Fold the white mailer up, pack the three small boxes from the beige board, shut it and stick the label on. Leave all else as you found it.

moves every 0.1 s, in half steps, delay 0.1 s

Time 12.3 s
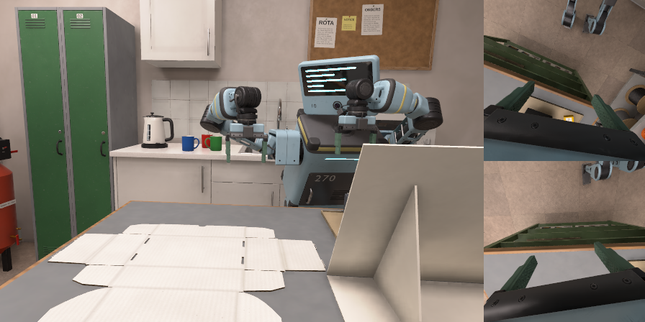C509 R504543513500600501599500512110e471506579 L598534516500600500599500513110e669497539

hold
R500494500 L500494500e500506494
R500480502e502474506 L500480502e495510488
R500462502e505454510 L500462502e491504487
R500450502498500500500e507444510 L500450502498500500500e489492491
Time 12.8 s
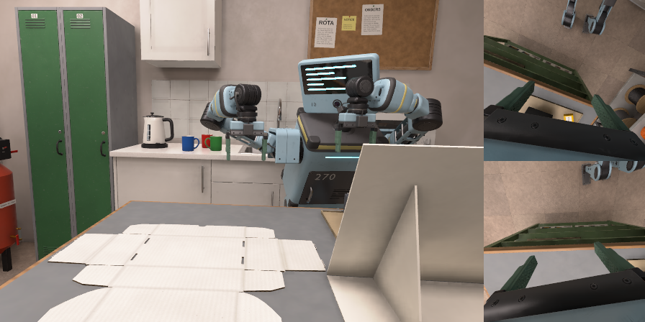C509 R504540513500600501599500512110e471504580 L598531517500600500599500513110e669498538

R500446500e509440507 L500446500e488484495
R500454500e506446504 L500454498e490480497
R500458498e506450502 L500460498e490478499
R500466498e504454502 L500468498e492482499
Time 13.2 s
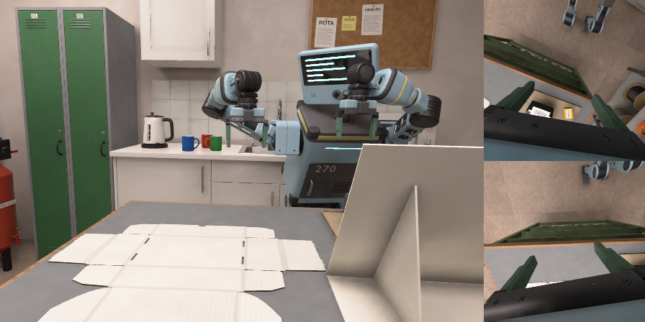C509 R504529513500600500599500512110e472492581 L598520517500600499599500513110e667495537

R500480498502500500500e502464500 L500480498502500500500e496490494
L500494498e498498496
Le500506498
hold
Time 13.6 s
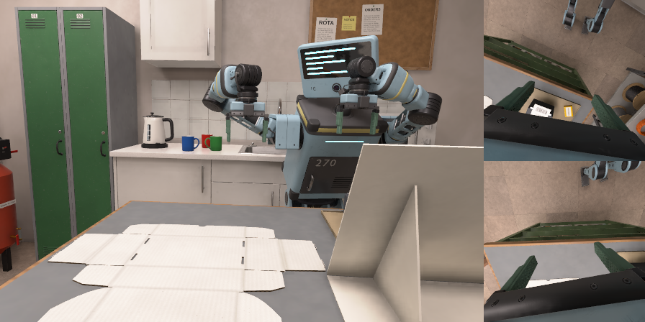C509 R504525512500600501599500512110e473484581 L598517516500600500599500513110e666493536

hold
hold
hold
B501498499
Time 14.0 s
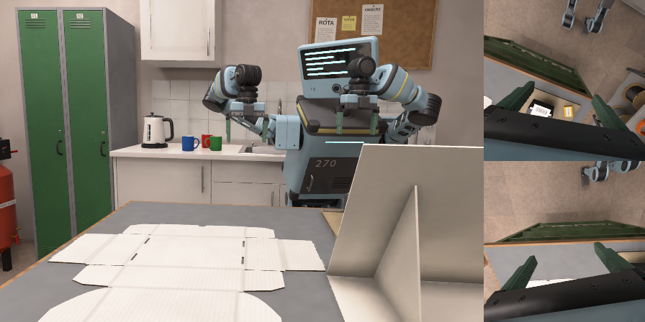C509 R504525513500600501599500512110e473485581 L598516516500600500599500513110e666493536

B502494499
B504491498
B505489498
B506486497
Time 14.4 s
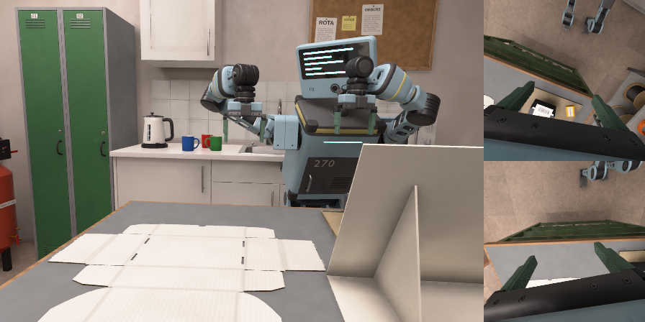C509 R501525512500600501599500512110e471485581 L595516515500600499599500512110e663493535

B507483497
B508481496
B508478496
B509476495
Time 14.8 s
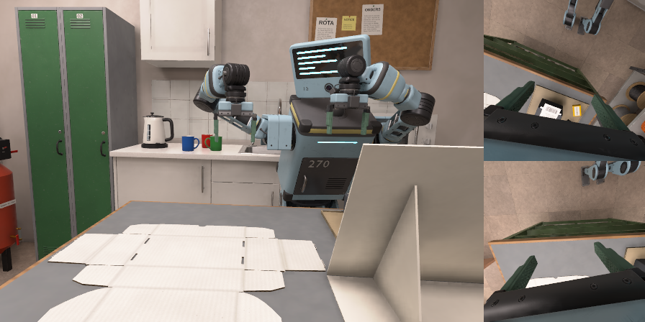C509 R493525509500600501599500511110e464485578 L587516511500600500599500511110e656493530

B511474495
L500500500 B512472494
B513469494
B513467493
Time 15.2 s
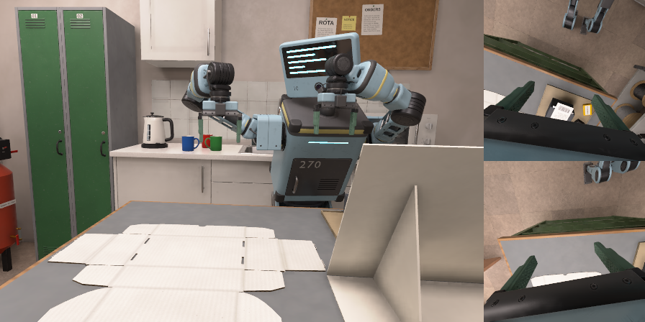C509 R480525504500600501600500509110e453485575 L574516505500600500600500510110e644493524

B514466493
B514465493
B515463493
B515462492
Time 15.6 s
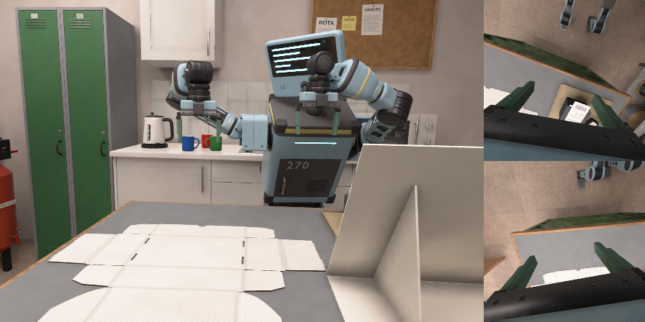C509 R464525499500600501600500507110e438485570 L558516498500600500600500508110e628493515

B516461492
B516461492
B516460492
B516460492
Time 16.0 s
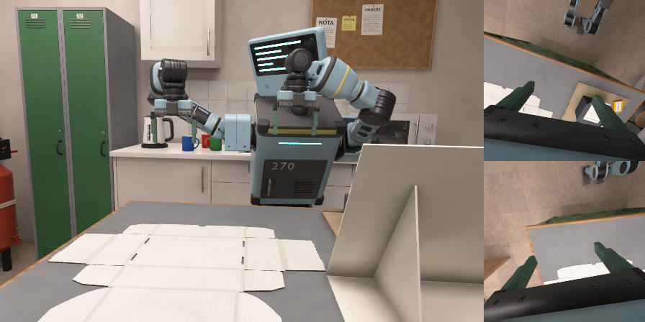C509 R445525494500600501600500505110e421485566 L538516491500600500600500505110e610493506

B516459492
B516459492
B516460492
B516461492
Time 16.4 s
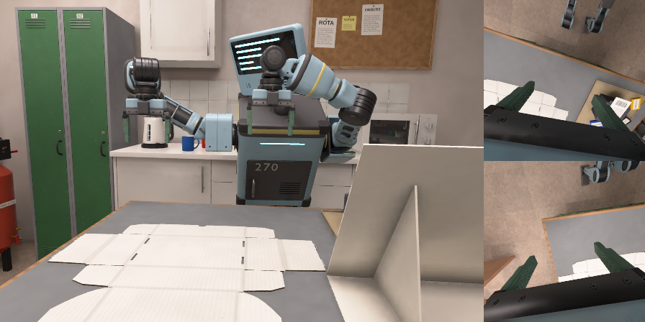C509 R425525489500600501600500502110e403485561 L519516484500600500600500503110e590493497

B516462492
B516462492
B515463492
B514464493
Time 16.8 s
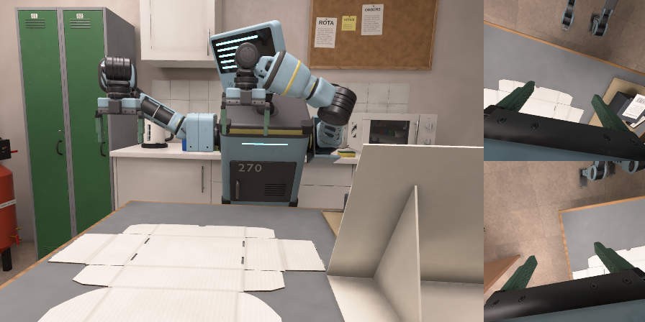C509 R406525485500600501600500500110e386485557 L500516477500600500600500501110e572493489

B514466493
B513468494
B512470494
B511472494
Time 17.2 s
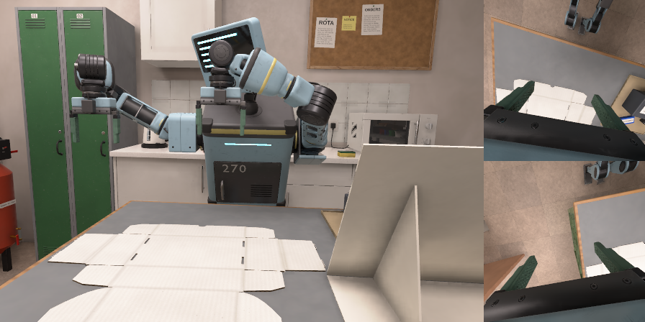C509 R390525481500600501600500498110e370485554 L483516471500600500600500499110e555493482

B511474494
B510476495
B509478496
B508481497
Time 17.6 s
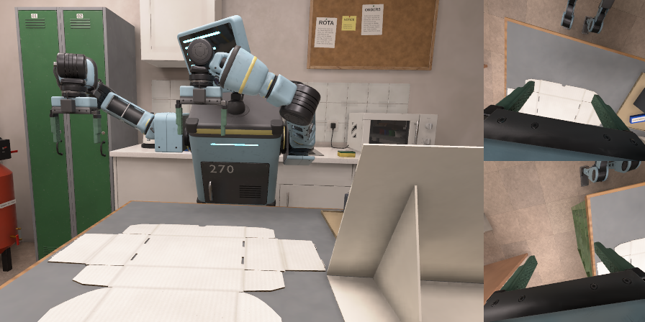C509 R377525479500600501600500496110e359485552 L470516468500600500600500497110e542493477

B507484497
B505487497
B504489497
B503492498
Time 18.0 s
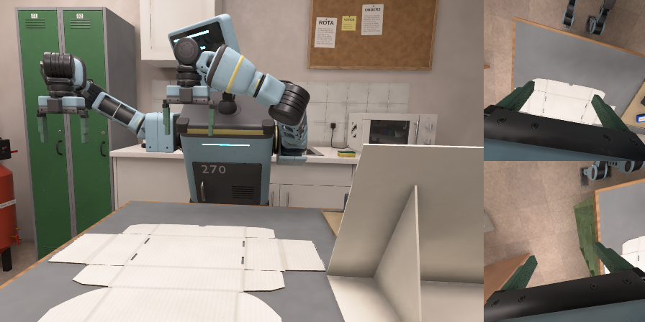C509 R369525478500600501600500495110e351485551 L463516465500600500600500496110e533493474

B502495499
B501497500
hold
hold
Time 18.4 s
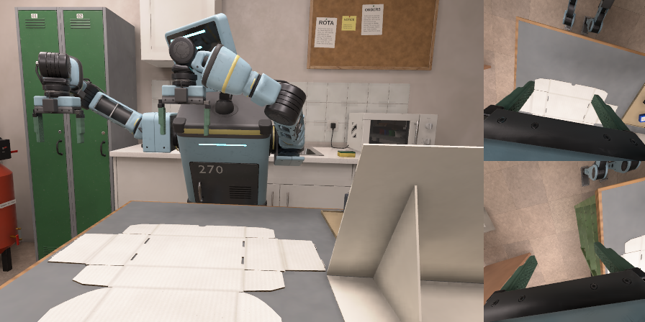C509 R367525477500600501600500495110e348485550 L460516465500600500600500496110e530493473

L506526470492506503483e524492498
L512554439484510503467e542488497
L517564425480512505500e550484498
L517564425480514505465e544502493
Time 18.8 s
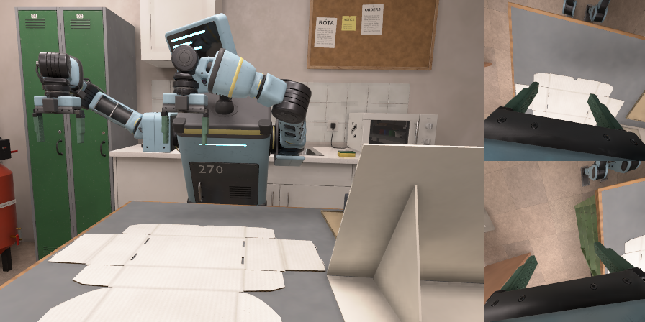C509 R367525477500600501600500495110e348485550 L462524457498600492600501491087e535492472

L517562425480514505500e535524485
L515564425480514505477e531534484
L517564425480512505500
L517564425480512505481
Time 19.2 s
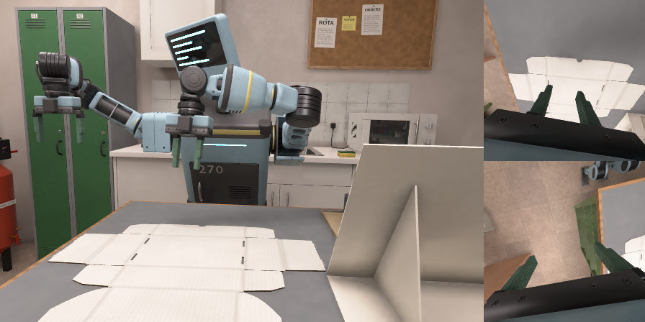C509 R367525477500600501600500495110e348485550 L466538440493597478598502480043e543495470

L515562425480512505500
L515564427480514503482
L515566427480514503500
L515568429478512506488
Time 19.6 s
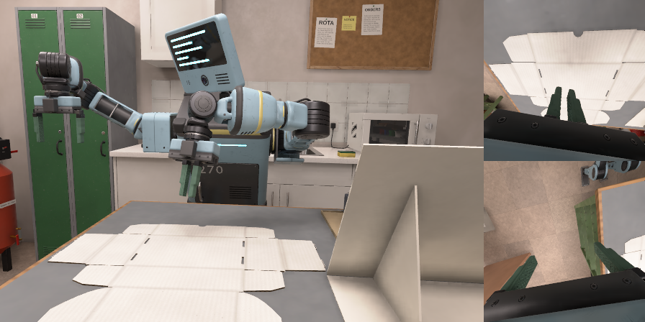C509 R367525477500600501600500495110e348485550 L469551425488593466595502470010e549504467

L514572437478512506500
L511572451480512505500
L506546472488508503500
hold
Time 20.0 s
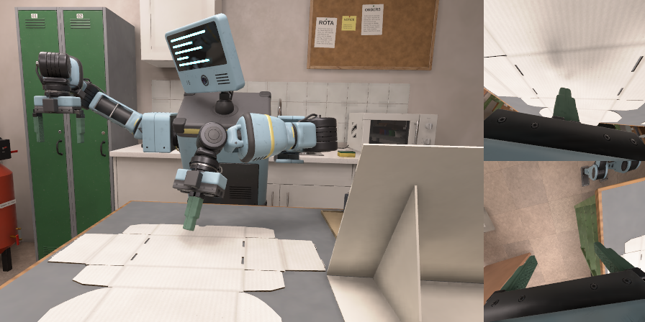C509 R367525477500600501600500495110e348485550 L472567412481587455592500461000e554514466

L500500500
hold
L500502500
L498510496
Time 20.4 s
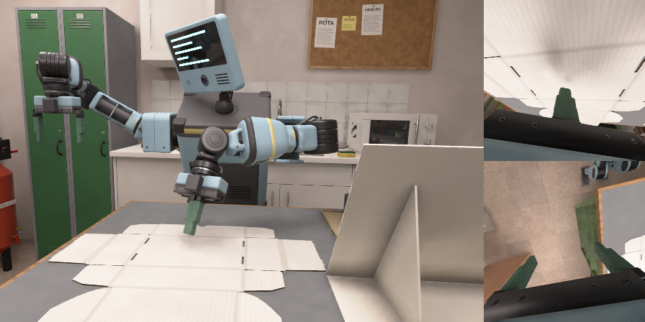C509 R367525477500600501600500495110e348485550 L472567412481587454592500461000e554515466

L497520492500500502500
L498524494
L500526498
L500526500
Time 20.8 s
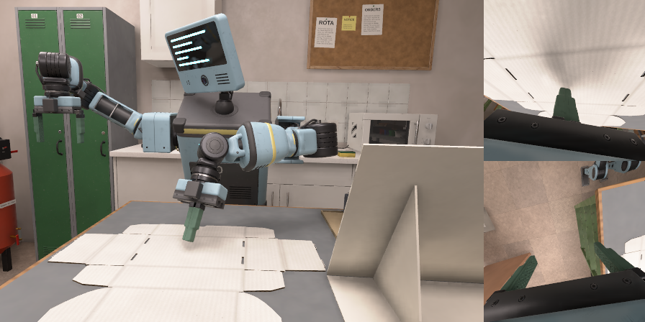C509 R367525477500600501600500495110e348485550 L472571411480587454592500461000e554517465

L500524500
L500516500
hold
hold
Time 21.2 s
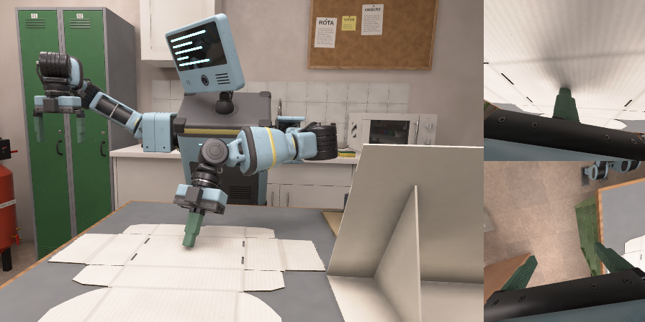C509 R367525478500600501600500495110e348485550 L472574411480586453592500461000e554519465

L502512532
L503512564
L504512582
L504512584
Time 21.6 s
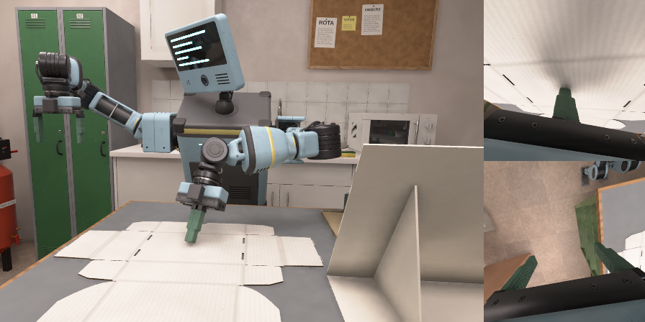C509 R367525477500600501600500495110e348485550 L472574419480586453592501461000e557518465

L504512582504506498500
L506512582502514498500e522490504
L506512582504526498500
L506512580504538498500
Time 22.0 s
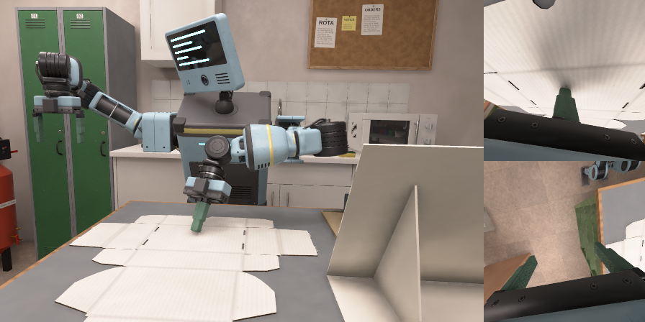C509 R367525477500600501600500495110e348485550 L473574435477585454589500455000e561516466

L505512578504544498500
L503512574504544498500
L502512550504528498500
L502506524
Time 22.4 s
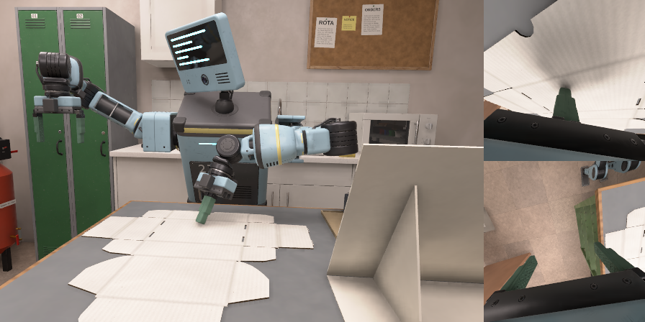C509 R367525477500600501600500495110e348485550 L473574449465586463572499431000e569516468

L501478508504502500500
L500450504
L500454500
hold
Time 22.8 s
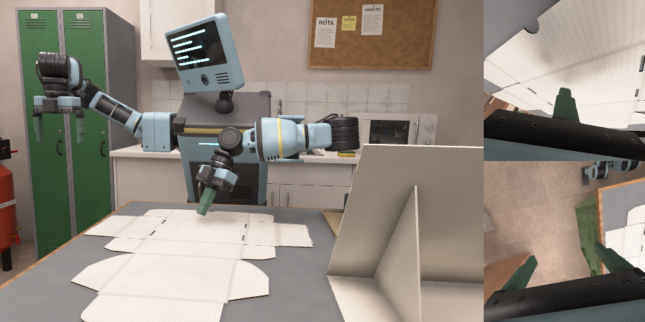C509 R367525477500600501600500495110e348485551 L473567451464586464571500430000e570513469

hold
L500500500
R500506500498500500500 L502500496
R504532496486502495500 L510498471508488499500
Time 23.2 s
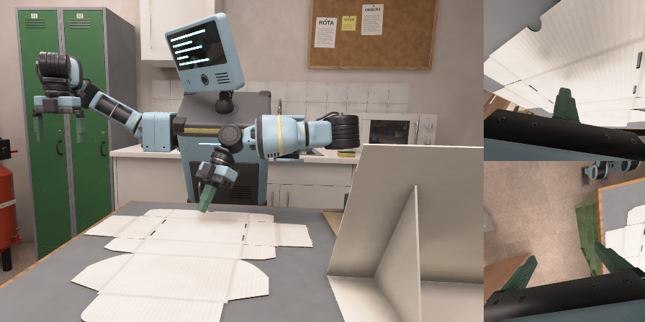C509 R367525477500600501600500495110e348485551 L473566451464586465571500430000e570512469

R507556491473502492500 L518498449514478499500
R507558489471500492500 L518496449514478499500
R507546491477500494500 L515496459512482499500
R508540493481500493500 L515498463510484499500
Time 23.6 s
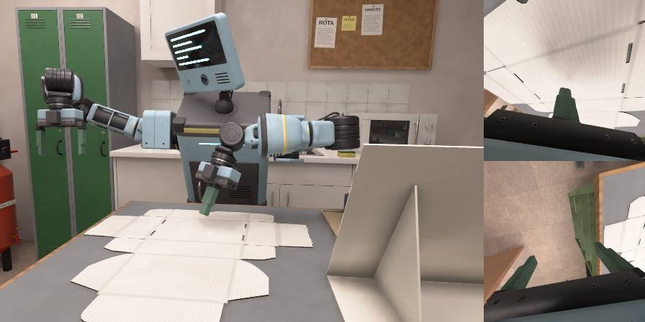C509 R369536476505599484600494495110e342499555 L477566442469590468580506440000e570512469

R510540493481500493500e482660469 L513500463510484499500
R511544489479500493500e497676458 L513500463510482497500e492492497
R511548487479502493500 L513498461512482497500
R513550487480502495500e518612495 L515496459512482499500
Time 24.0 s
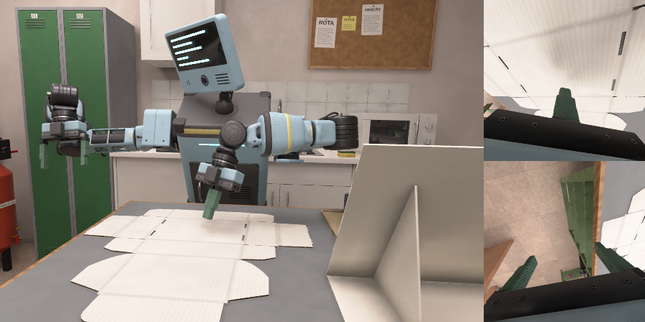C509 R371544474510595469599488496110e338531550 L480566434475592471587509451000e569512469

R528558476479502493500e515570515 L521498450514478499500
R541566461479502493495e513548515 L522498442516474499500
R545552457486502495500e504514504 L518500449514476499500
R541534461e490464497 L515504461512482499500
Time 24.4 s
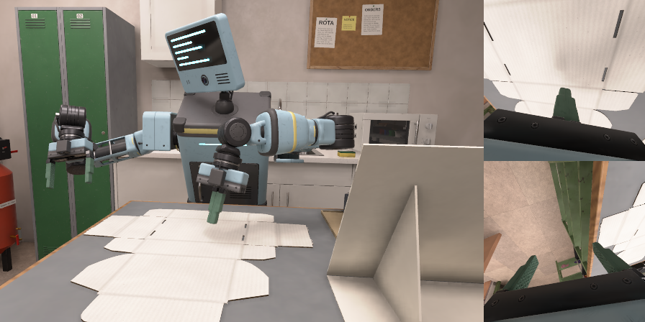C509 R378557468514588455598483496105e342549551 L484565423479595478594513468000e566512468

R538520465e485438487 L514500467510484499500
R536518467500500500496e494460470 L512502471508486499500
R532514468502502500500e505502454 L508506475506486498500
R530510468506500500500 L505514484508488497500
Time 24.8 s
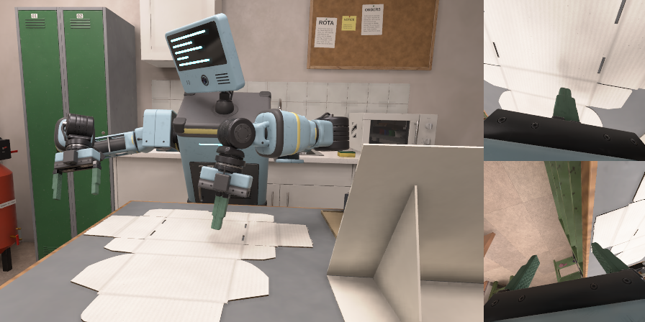C509 R386562460514588454598483496101e340541547 L487566416482597482597514480000e562513467

R530506470506500500500 L503516488508488499500
R532504472506500502500 L505516488506488500500
R534506470508500501497 L505514488506488500500
R549506454512500501500
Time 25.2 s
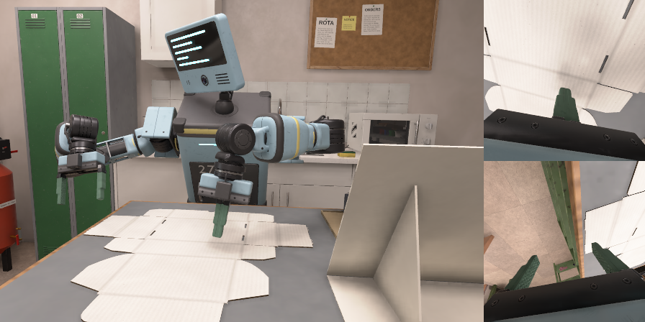C509 R393563454513590459599484495098e344548534 L488569413485598486598514489000e559515466

R568506437518500503496e556506382
R579504428520500505500e558474380
R577502428521500507497e558456390
R577504430520500505500e563450399
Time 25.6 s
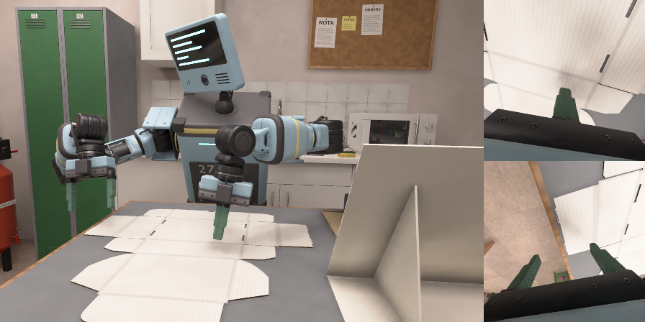C509 R408564440511595471599487493091e355549511 L488569412485598487599514492000e558515466

R577504430522500504497e570446407 L500500500
R577506428522500504500e578446414
R575510431520500503497e587452422
R568522437520500503500
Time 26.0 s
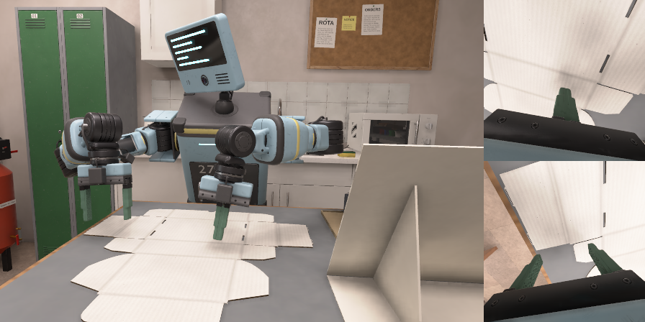C509 R424566426506599488599493492085e371538490 L488570412485598487599514492000e558516466

R556534446520500503500
R534528470514498501500
R511512489
R500502500500500500500
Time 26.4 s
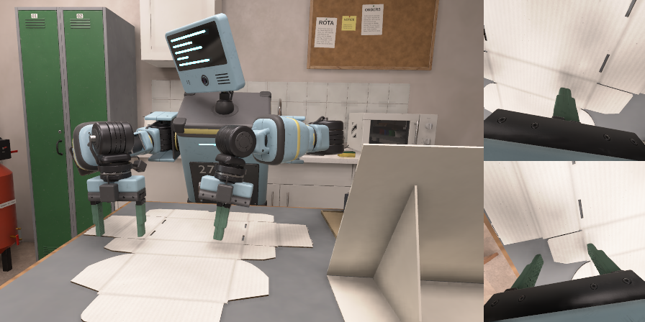C509 R434570417504600500600496492085e389534478 L488570412485598487599514492000e558516466

R498502500
hold
hold
hold
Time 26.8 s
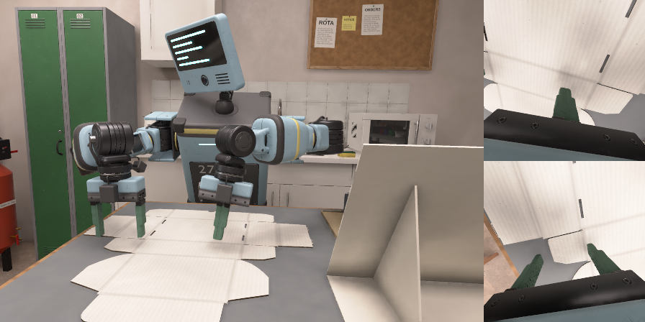C509 R434571417504600500600496492085e389534478 L488569412485598487599514492000e558516466

R504508500498500498500 L500508498
R508518497 L500518496502500500500
R508532495 L500532496
R508538497 L500538498
R504526500 L500526500
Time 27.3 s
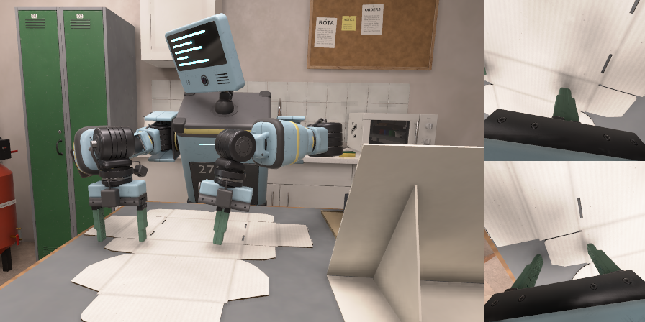C509 R435574416505600499600495492085e390536478 L488573412485598488599514492000e558518466

hold
hold
R510512501 L498516500
R518508501 L496518500
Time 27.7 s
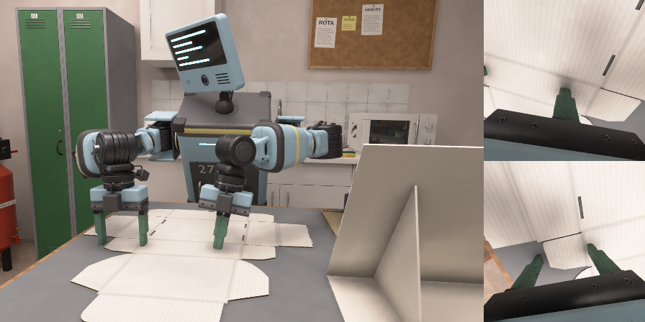C509 R435576416503600499600497492085e390537478 L488575412485598487599514492000e558519466

R526502502
R526496502
R516484501
R516472499
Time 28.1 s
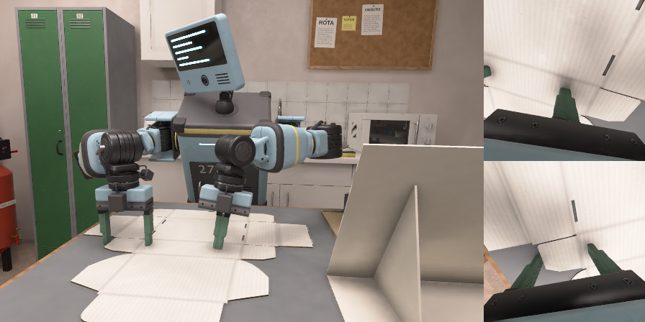C509 R438575417503600499600497492086e392537478 L488575412485598487599514492000e558518466

R518468499 L496518500500500500500
R520466499502500494500
R530456498499500488500
R540448497499500482485
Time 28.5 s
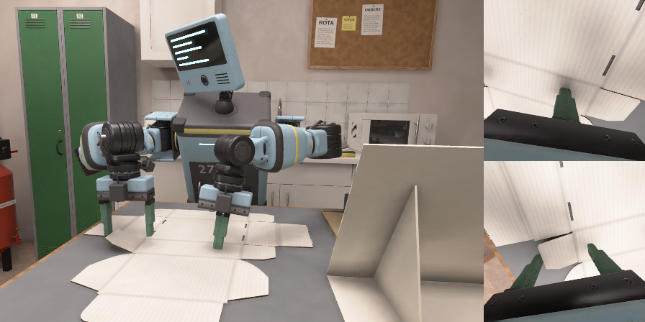C509 R439569416504600499600496492086e393534477 L488575412486598487599513492000e557518466

R546452497498498476500
R550466496498498470469
R558496496500500466500e500516502
R562522494499500464483
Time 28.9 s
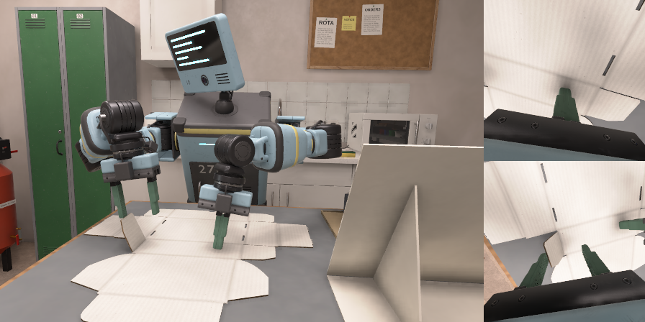C509 R447557416518598497598482492058e395531476 L488575412486598487599513492000e557518466

R560550494500500468500 L496518500
R550548492498500472500
R538556495499500482500
R528558494499500490500
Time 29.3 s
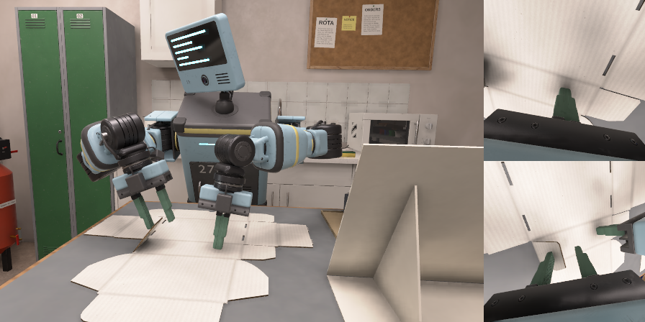C509 R459564415539592497592461493041e396539477 L488575412485598487599514492000e557518466

R516538497
R504510498500500500500
R498484498501500508500
R492458499503500516500
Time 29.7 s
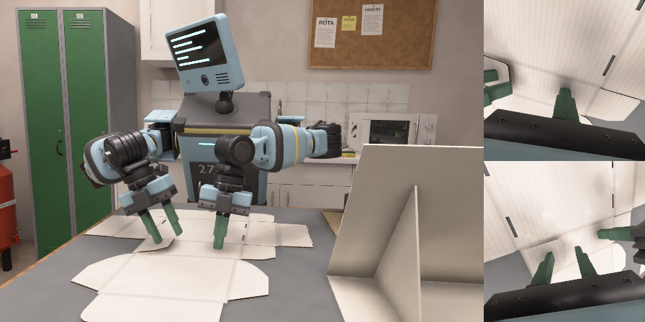C509 R462571415542591496590458493041e397543477 L488575412486598487599513492000e557518466

R484440499502500522500
R480440501502500524500
R482440501504500524500
R488444499504500522500
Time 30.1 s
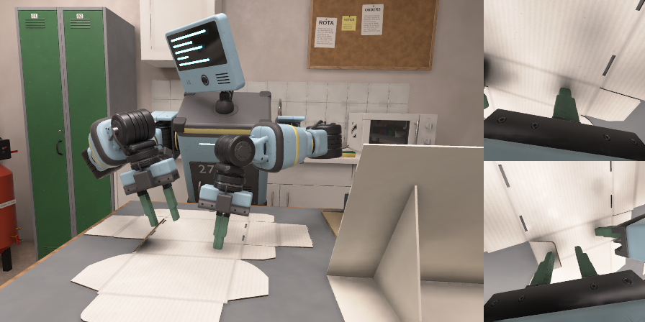C509 R459560415529596497596471493041e400534475 L488575412486598487599513492000e557518466

R494464498501500514500
hold
hold
hold
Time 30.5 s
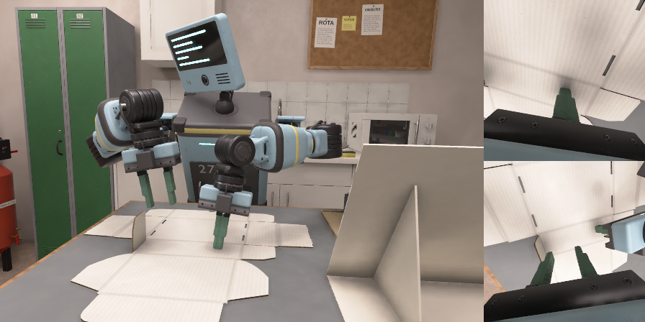C509 R458552415518598498598482492041e404527473 L488575412485598487599514492000e557518466

hold
hold
R498502496
R498504496
